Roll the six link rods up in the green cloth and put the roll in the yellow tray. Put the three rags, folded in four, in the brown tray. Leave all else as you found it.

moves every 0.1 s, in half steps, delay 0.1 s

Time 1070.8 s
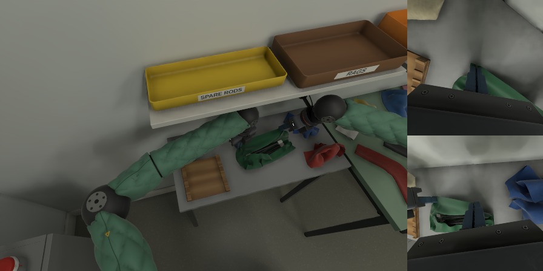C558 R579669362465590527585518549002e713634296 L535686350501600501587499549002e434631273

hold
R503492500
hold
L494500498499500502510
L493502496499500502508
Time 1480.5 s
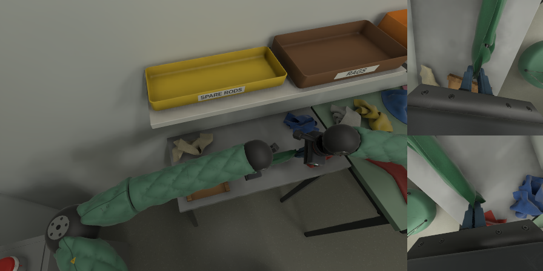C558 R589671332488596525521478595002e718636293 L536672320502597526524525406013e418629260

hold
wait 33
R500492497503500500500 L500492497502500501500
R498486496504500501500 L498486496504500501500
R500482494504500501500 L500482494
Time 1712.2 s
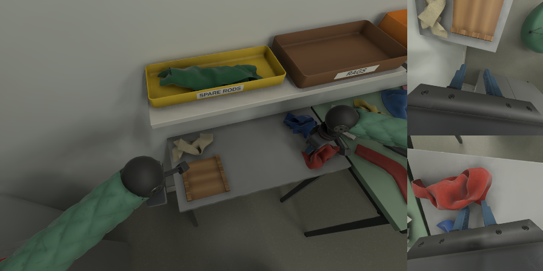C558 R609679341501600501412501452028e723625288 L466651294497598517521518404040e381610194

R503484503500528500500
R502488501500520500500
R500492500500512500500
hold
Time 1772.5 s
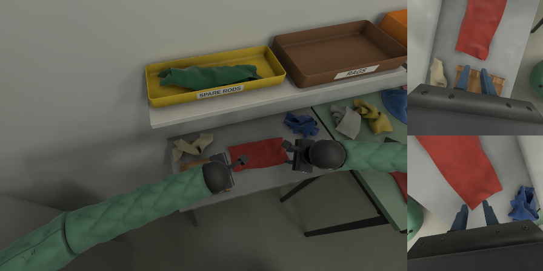C558 R581675332492592538523465591034e708634298 L518668318532583545528537412025e393610226

R477494502479532506500 L465470480488504465500
R480494501482530506504 L466472481489504467503
R480496501482530506500 L470476482489502470500
R482496503485530505500 L473476485492502472500
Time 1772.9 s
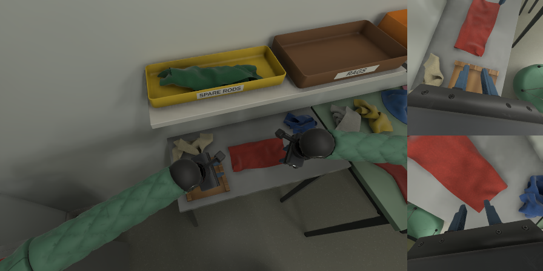C558 R576674332495596527542478588041e703635302 L512664315550577538533524409028e387612214

R480498504489528504500 L481482486493502478500
R480498504492530503500 L485486490495502485500
R479498506492532503500 L492490493497502492500
R479498506492532503500 L500494497498502496503
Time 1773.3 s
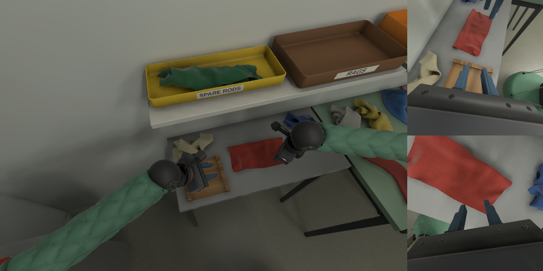C558 R571674333497598518564488576041e695638306 L506660312563570534535513407028e383615203

R478500507490534502500
R478500507490536502503 Le502494510
R478500507492536503500
R477500509493536502500e466508515
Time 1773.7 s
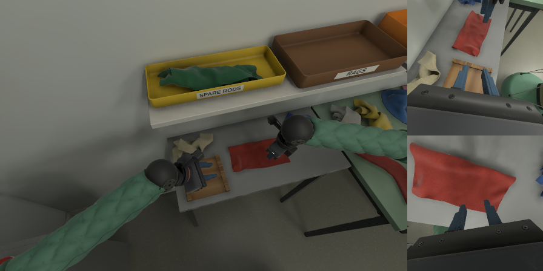C558 R566674335499599511581494559041e689640309 L506660312564569533534512407031e383614203

R477500509493534502500
R477500509492534501500
R481500507493532502500
R481500507493530502500
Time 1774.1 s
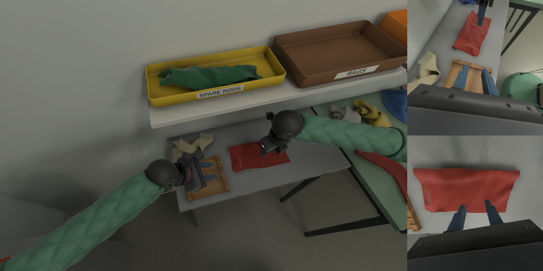C558 R561675337501600506593497537044e682641311 L506660312564569533534512407031e383614203

R482500506494526500500
R483500504494524500500
R489500504496520502500
R492498503499514502500
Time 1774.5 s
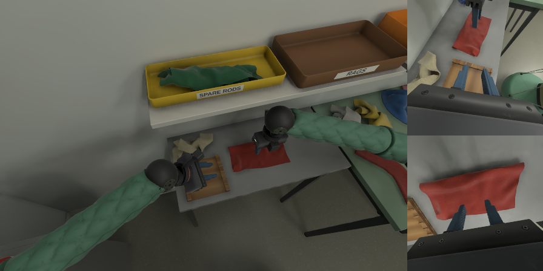C558 R558675339501600502598499521044e679643312 L506660312564569533534512407031e383614204

R496498502499508502500
hold
R504498498500500500500
hold
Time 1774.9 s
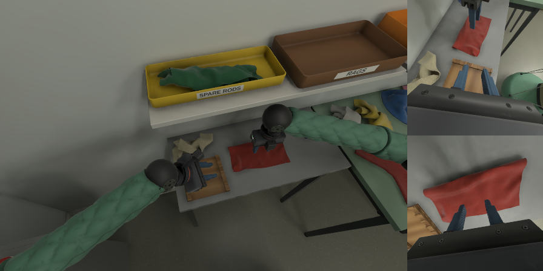C558 R556676339500600500599500514044e677644313 L506660312564569533534512407031e383614204

R501496498
hold
L504496498
R504498498 L505496497
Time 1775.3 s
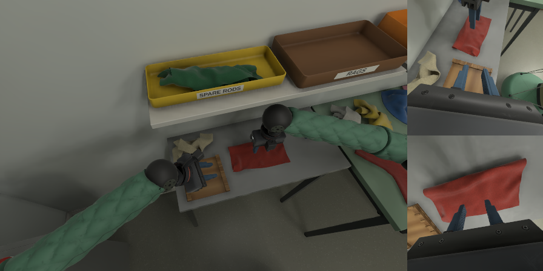C558 R556676339500600501599500514044e677644313 L506660312564569533534512407031e383614203

hold
R503496500
hold
hold
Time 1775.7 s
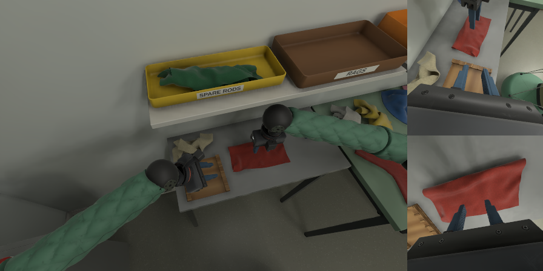C558 R557676339500600501599500514044e677644313 L507660312564569533534512407031e383614204

R503508500500498500500
R502516501500496500500
R500524503500494500500
R500526503500494500500
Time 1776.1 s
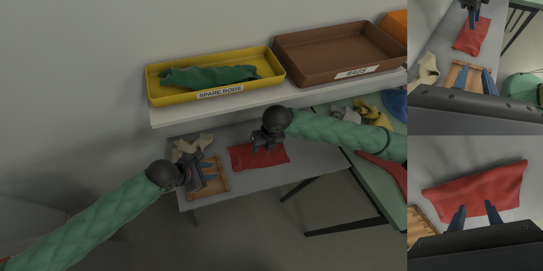C558 R556678340500600500599499516044e677645312 L507660312564569533534512407031e383614204

R500528503
R502524501502496501500
R502520501
R503514500e497504500
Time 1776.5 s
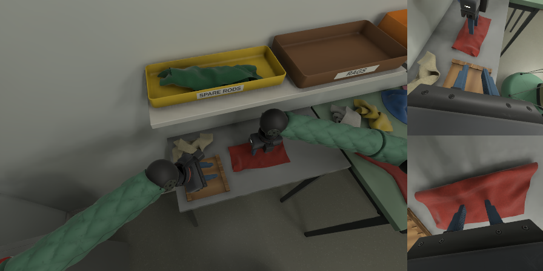C558 R556684340500600501598500520044e678647311 L507660312564569533534512407031e383614204

R501510498500500500500
R501506498
hold
hold
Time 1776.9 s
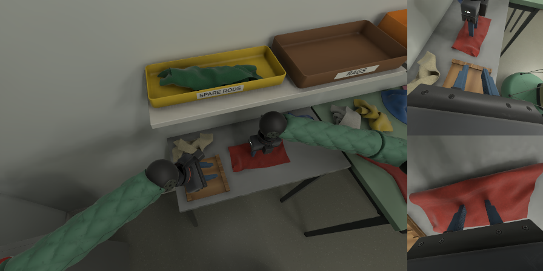C558 R556686341500600501598500520044e678647311 L507660312564569533534512407031e383614204

hold
hold
hold
R501498498500500500493
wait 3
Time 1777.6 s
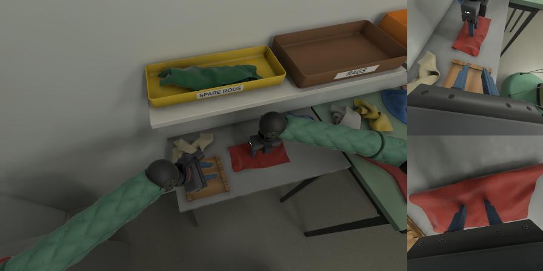C558 R556686341500600501598500520037e678647311 L507660312564569533534512407031e383614204

R503498500500500500497
hold
hold
hold
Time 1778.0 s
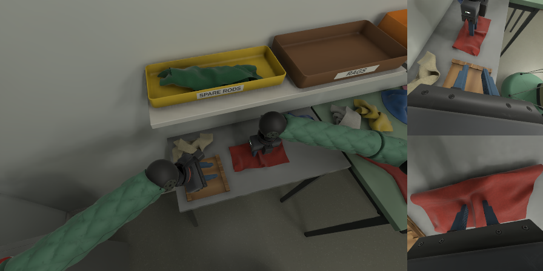C558 R556686341500600500598500520034e678647311 L507660312564569533534512407031e383614204

R503498497500500500493
hold
hold
hold
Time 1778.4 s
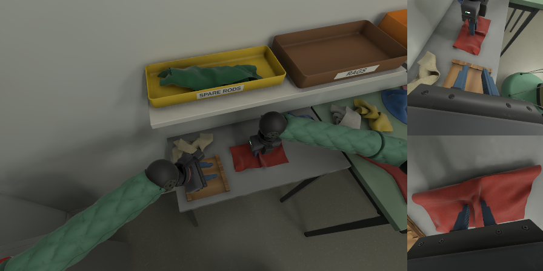C558 R556686340500600500598499520027e678647311 L507660312564569533534512407031e383614204

R501498498500500500497
hold
hold
hold
R501498498502500501493
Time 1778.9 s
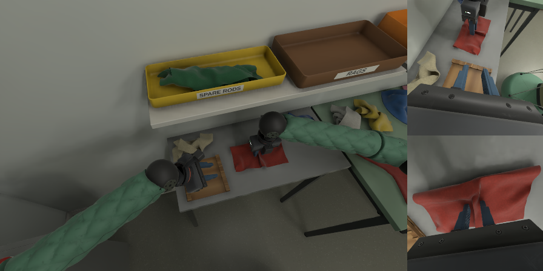C558 R556686340501600500598499520024e678647311 L507660312564569533534512407031e383614204

hold
R501500498500500500500
hold
R501498498500500500496
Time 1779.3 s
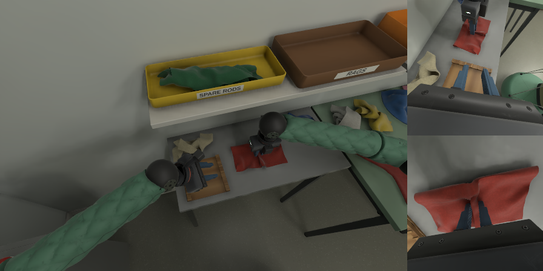C558 R556686340500600501598499520017e678647311 L507660312564569533534512407031e383614204

hold
hold
hold
R503498500500500500496
hold
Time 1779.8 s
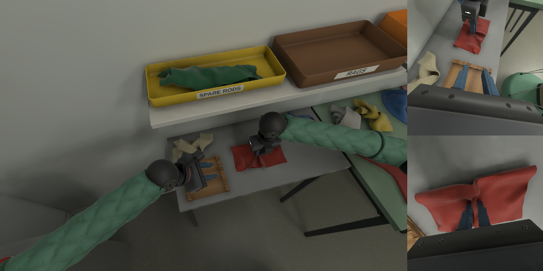C558 R556686340500600501598499520009e678647311 L507660312564569533534512407031e383614204

hold
hold
R501500498500500500497
hold
R501498498500500500503
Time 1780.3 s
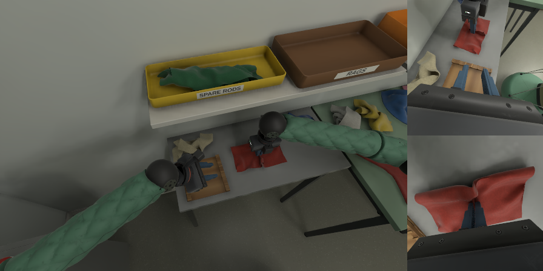C558 R556686341501600500598499520004e678647312 L507660312564569533534512407031e383614204

hold
R501500498500500500495
hold
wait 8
R503490497502500501500
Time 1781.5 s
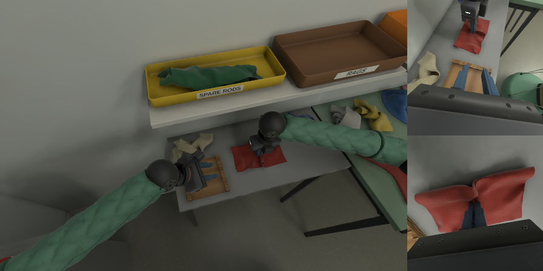C558 R556686341501600500598499520003e677647312 L507660312564569533534512407031e383614204

R503480497503500503500
R502470494504500501500
R502466494504500501500
R502466494504500501500
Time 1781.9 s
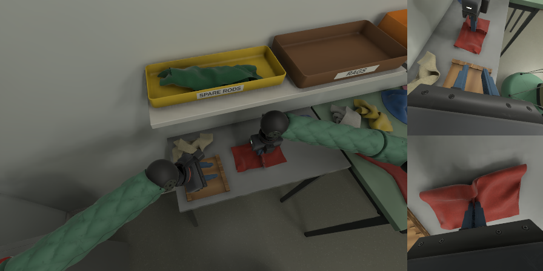C558 R556682340500600503598500520003e678646312 L507660312564569533534512407031e383614204

R503466497504500501500
R501470496
R501476496503500500500
R503488497
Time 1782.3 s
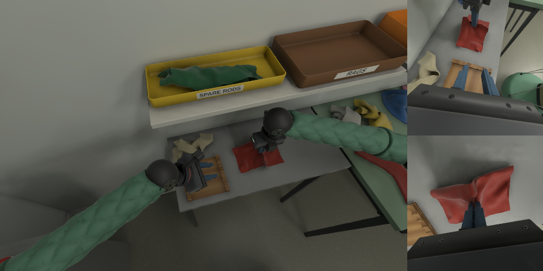C558 R556676339500600505598499520003e678643312 L507660312564569533534512407031e383614204

hold
hold
hold
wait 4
R504490493503500503500 L503496497
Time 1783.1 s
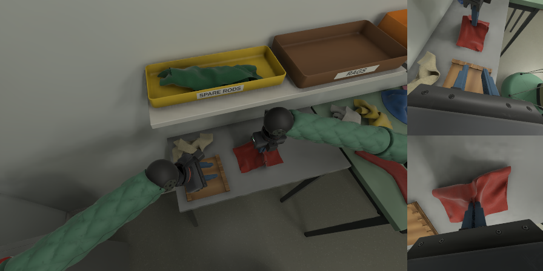C558 R556676339500600506598499520003e678643312 L507660312564569533534512407031e383614204

R505482488507500504500 L502494494502498501500
R507476485510500504500 L502492491503498500500
R507474482510500501500 L504492490
R506472481510500501500 L502492489501498498500
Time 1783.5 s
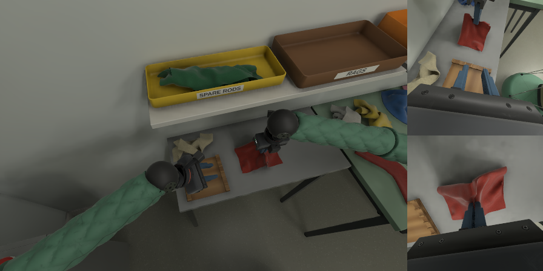C558 R557672337498599511598500520003e680642312 L507659311564569534535513407031e383614203

R506470481509500502500 L502492489501498498500
R508468475507500504500 L502490489503498497500
R511466472505500504500e513486498 L502490489
R512464468503500505500 L502490489501498498500
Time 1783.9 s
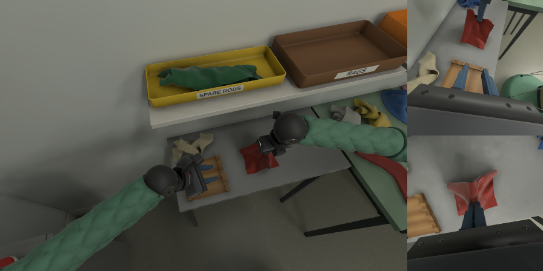C558 R558667333496598517598501520003e682640311 L507658309565567536537514408031e382614200

R513462466502500510500 L503490487501498498500
R513462466501498511500 L503490487503498497500
R513460466501498511500 L502490486
R512458471500498513500 L502490486503498500500
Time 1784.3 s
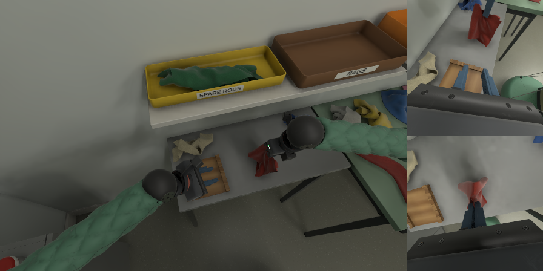C558 R561658325488598519598508521003e688637309 L507656306565566538538514409031e381614197

R512460476498498514500 L502490486504498498500
R513456482498498514500 L502490489
R510454485495498515500 L502490489501498498500
R510446488494498516500 L502490489501498498500
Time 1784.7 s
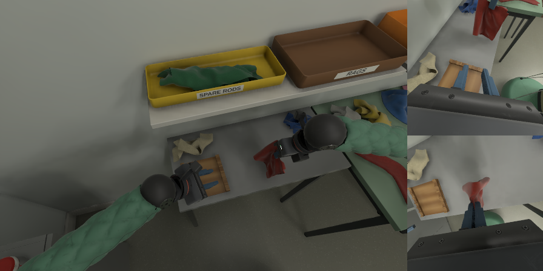C558 R563651322480596517596516522003e693636307 L507655304566564539539516409031e381614194

R513444488493498518500 L502490489503498497500
R513444488491496519500 L502490489
R513444491491496519500 L502492489
R512448492491496516500 L502492491501498498500
